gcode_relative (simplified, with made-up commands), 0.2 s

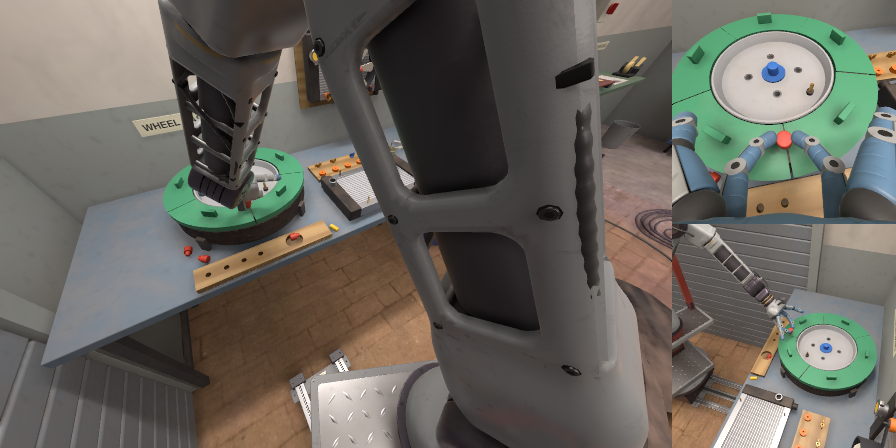R 819 379 168, 73 18 -66, 24 -97 0, 126, tips 18 -97 133, 18 99 132, -18 16 149, -18 -16 150. Base. Camera 303 181 551, 69 -8 -72, -11 -99 0

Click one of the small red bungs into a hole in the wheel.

G91 G1 X37.6 Y20.2 Z-4.7 A-0.1 B-0.2 C-3.1 S126.1
